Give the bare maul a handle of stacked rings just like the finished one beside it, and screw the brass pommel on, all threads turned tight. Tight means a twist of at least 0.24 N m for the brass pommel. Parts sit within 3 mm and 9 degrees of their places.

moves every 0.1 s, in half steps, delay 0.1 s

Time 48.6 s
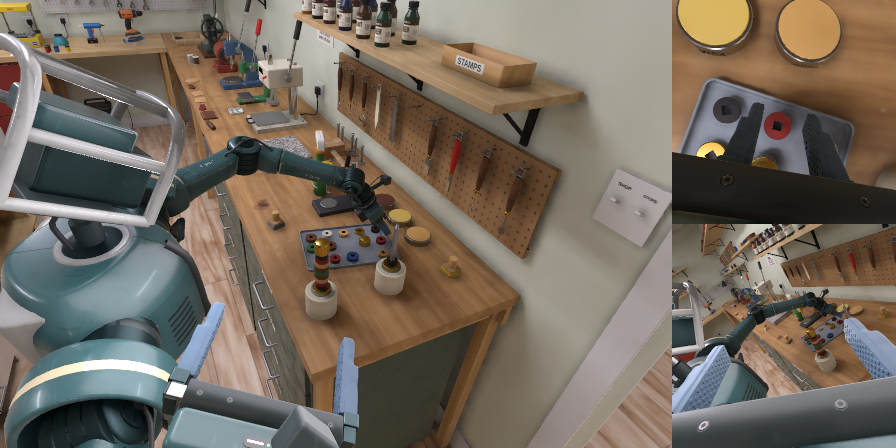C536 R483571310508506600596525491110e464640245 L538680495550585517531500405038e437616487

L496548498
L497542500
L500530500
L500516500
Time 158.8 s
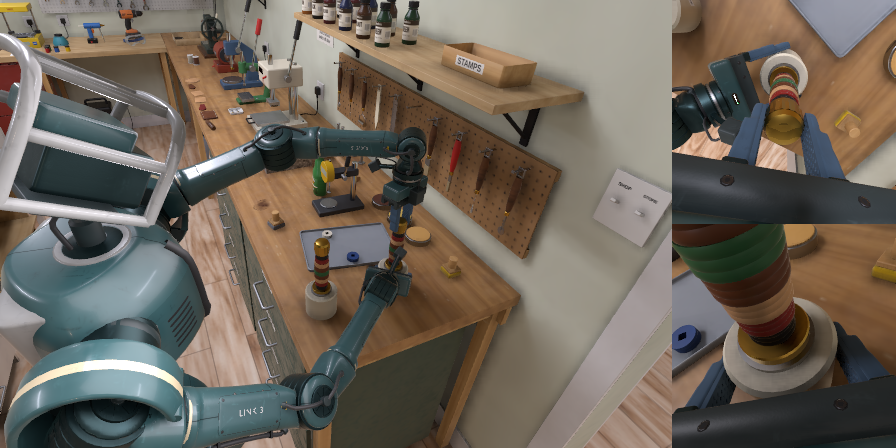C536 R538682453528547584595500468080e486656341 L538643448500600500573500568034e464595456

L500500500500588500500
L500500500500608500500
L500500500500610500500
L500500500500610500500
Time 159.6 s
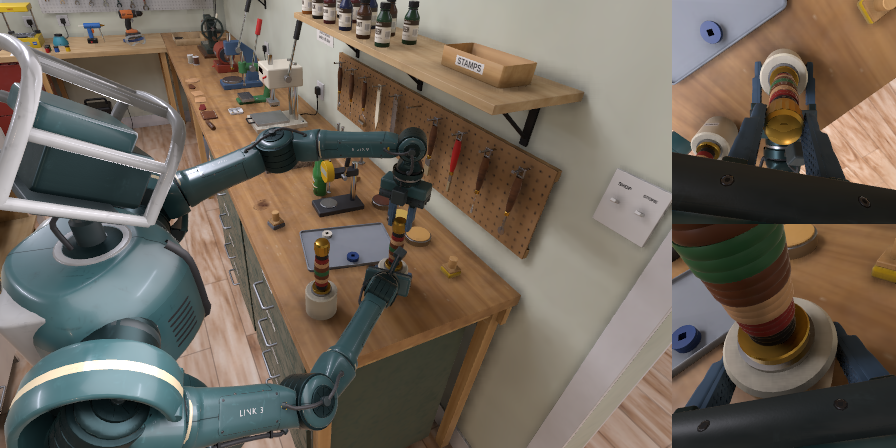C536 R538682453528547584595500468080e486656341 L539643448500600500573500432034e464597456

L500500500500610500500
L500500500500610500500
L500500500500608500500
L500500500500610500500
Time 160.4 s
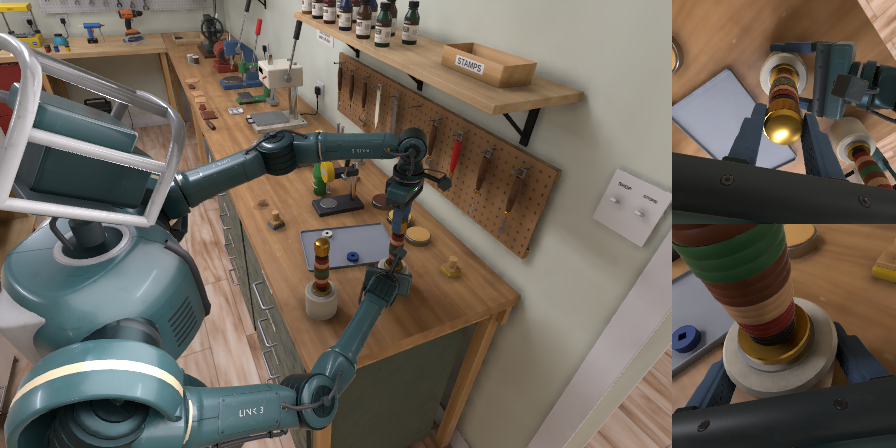C536 R538682453528547584595500468080e486656341 L539643448500600500438500422034e465599456

L500500500500610500500
L500500500500610500500e497494500
L500500500500610500500
L500500500500610500500
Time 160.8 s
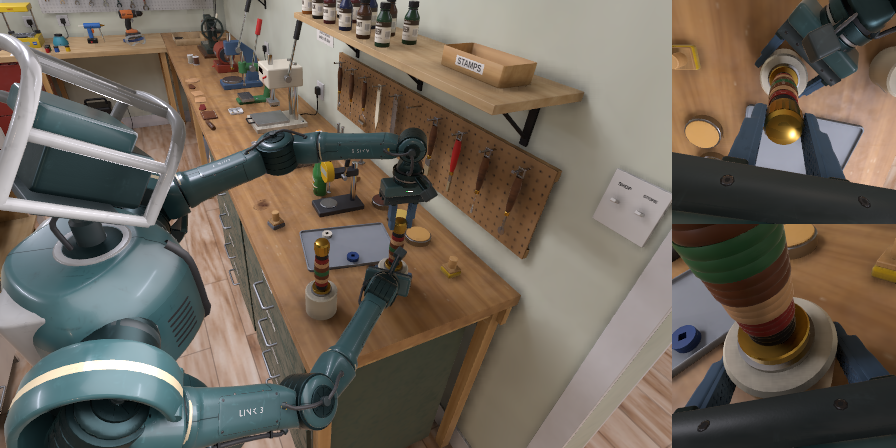C536 R538682453528547584595500468080e486656341 L538643448500600500400500490034e465599456

L500500500500610500500
L500500500500610500500
L500500500500610500500
L500500500500610500500
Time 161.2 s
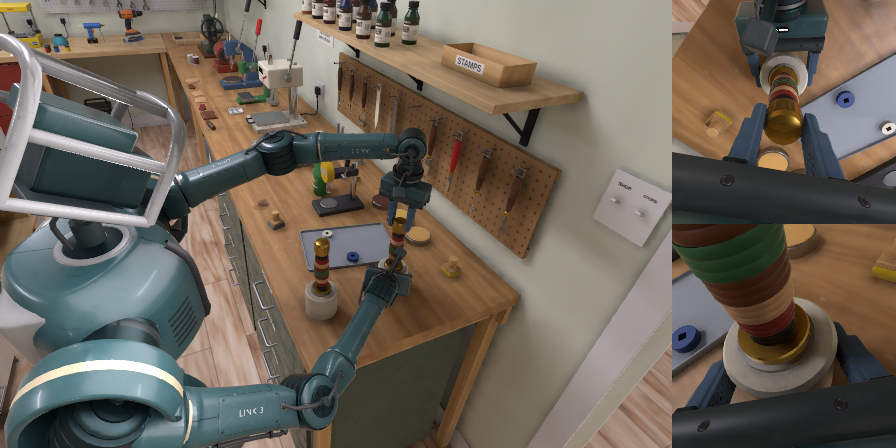C536 R539682453528547584595500468080e486657341 L538644448500600500423500564034e465599457

L500500500500606500500
L500500500500570500500
hold
hold
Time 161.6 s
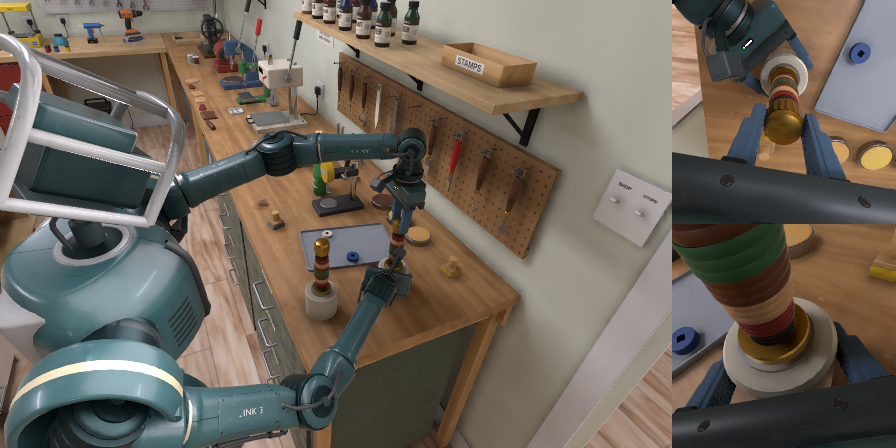C536 R539682453529547583594500467080e486657341 L538644448500600500470500596035e465599457

hold
L500500500500528500500
L500500500500546500500
L500500500500538500500
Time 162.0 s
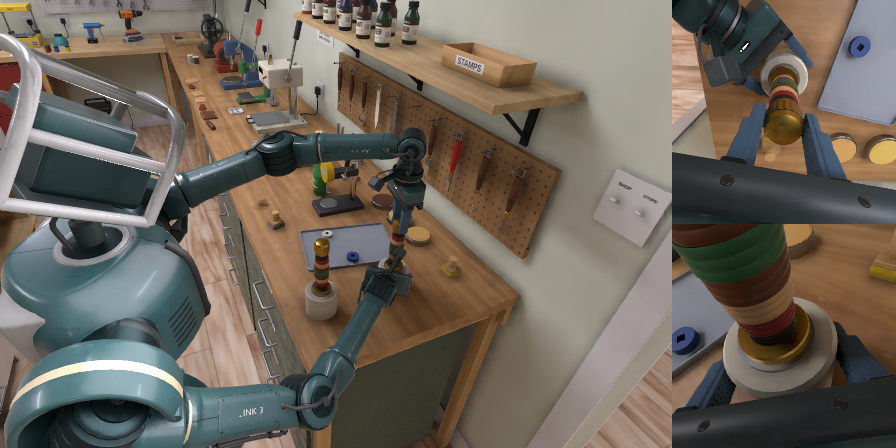C536 R539682453529547583594500467080e486657341 L538644448500600500481500598035e465599457

hold
R500500500500498500500
hold
R500500500500498500518 L500500500500502500515
hold
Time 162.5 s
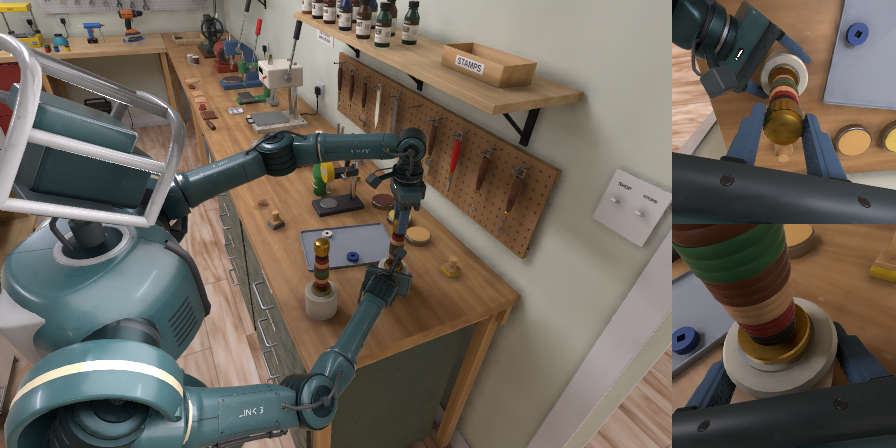C536 R539682453529547583594500467080e486657341 L538644448500600500492500600035e465600457

hold
hold
R497500497 L500496500
R493498484 L500476500
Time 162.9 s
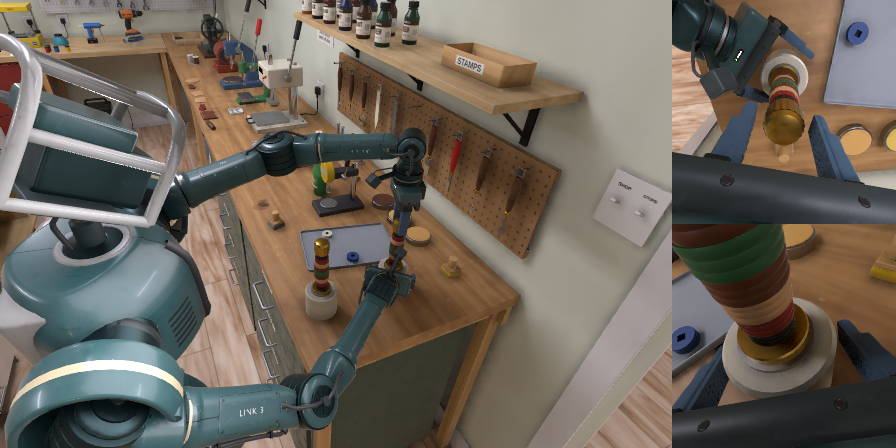C536 R539682453528547584595500468098e486656341 L538644448500600500493500600050e465600457

R488496470 L496454498500498500500
R483492450 L475446494500488500500
R477488436 L451452489500478500500
R473482429 L431468489500470500500
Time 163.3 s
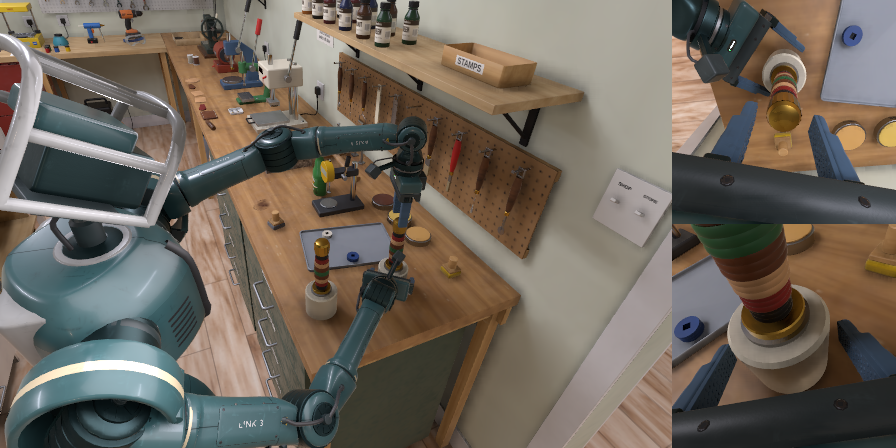C536 R537681447528547584595500468098e487660334 L536636447500600500490500599050e463596457

R472476430 L424480487500466500500
R475472433 L423486486501464501500
R479470437 L425488486499464501500
R483474450 L438490487499470501500e460490536
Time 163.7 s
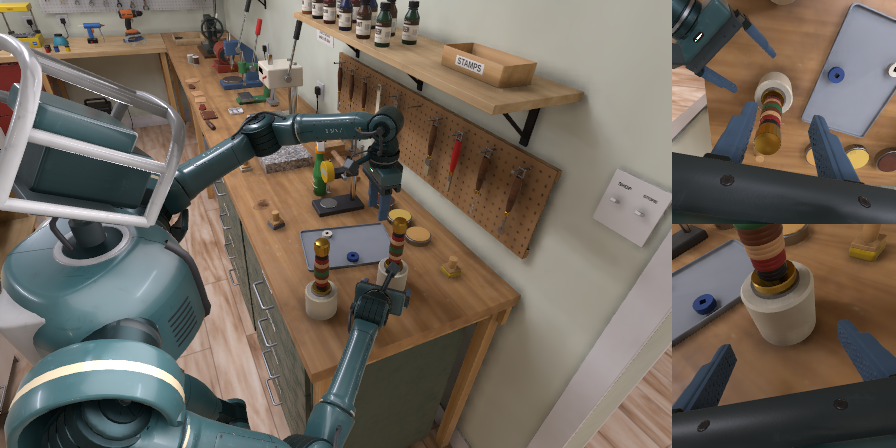C536 R531677432529547583595500468098e487666318 L521630444501600501467499594050e453593470

R488480467 L455494491499478501500
R493490484 L476496495
R499498493
L500500500
